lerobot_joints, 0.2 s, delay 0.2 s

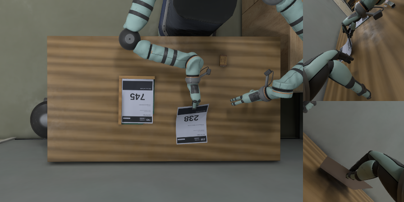R joints 91 39 -77 106 24 -88 119, 638 21 73, 68 13 -72, 71 15 69, 0, tips 13 33 106, 15 42 105, 5 37 62. L joints 67 72 -32 104 119 -84 13, 557 223 88, 0 -1 -100, -57 82 -1, 81, tips 13 11 103, 18 -88 105, 3 -89 105. Torso joints 139. Base. Camera 640 -199 1313, 0 2 -100, -17 99 2
{"right_j1.pos": 91.0, "right_j2.pos": 38.8, "right_j3.pos": -77.3, "right_j4.pos": 105.9, "right_j5.pos": 24.2, "right_j6.pos": -88.5, "right_j7.pos": 119.4, "right_grip.pos": 0, "right_thumb_x.pos": 12.9, "right_thumb_y.pos": 32.5, "right_thumb_z.pos": 105.7, "right_index_x.pos": 14.5, "right_index_y.pos": 42.5, "right_index_z.pos": 105.2, "right_middle_x.pos": 4.7, "right_middle_y.pos": 36.8, "right_middle_z.pos": 62.1, "left_j1.pos": 67.2, "left_j2.pos": 72.0, "left_j3.pos": -31.8, "left_j4.pos": 103.7, "left_j5.pos": 118.8, "left_j6.pos": -84.1, "left_j7.pos": 12.8, "left_grip.pos": 100, "left_thumb_x.pos": 12.9, "left_thumb_y.pos": 10.8, "left_thumb_z.pos": 103.1, "left_index_x.pos": 18.1, "left_index_y.pos": -88.3, "left_index_z.pos": 104.5, "left_middle_x.pos": 3.5, "left_middle_y.pos": -89.3, "left_middle_z.pos": 105.0, "t1.pos": 139.0, "forward.pos": 0.0, "left.pos": 0.0, "turn_left.pos": 0.0}

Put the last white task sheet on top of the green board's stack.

{"right_j1.pos": 99.1, "right_j2.pos": 40.0, "right_j3.pos": -73.8, "right_j4.pos": 101.5, "right_j5.pos": 41.0, "right_j6.pos": -84.6, "right_j7.pos": 110.5, "right_grip.pos": 0, "right_thumb_x.pos": 13.0, "right_thumb_y.pos": 38.8, "right_thumb_z.pos": 104.0, "right_index_x.pos": 14.6, "right_index_y.pos": 38.4, "right_index_z.pos": 103.2, "right_middle_x.pos": 5.7, "right_middle_y.pos": 36.8, "right_middle_z.pos": 60.0, "left_j1.pos": 67.2, "left_j2.pos": 72.0, "left_j3.pos": -31.8, "left_j4.pos": 103.9, "left_j5.pos": 118.6, "left_j6.pos": -84.0, "left_j7.pos": 13.1, "left_grip.pos": 100, "left_thumb_x.pos": 13.0, "left_thumb_y.pos": 10.8, "left_thumb_z.pos": 103.2, "left_index_x.pos": 18.0, "left_index_y.pos": -88.8, "left_index_z.pos": 104.4, "left_middle_x.pos": 3.5, "left_middle_y.pos": -89.2, "left_middle_z.pos": 104.9, "t1.pos": 138.9, "forward.pos": 0.1, "left.pos": -0.1, "turn_left.pos": 0.0}
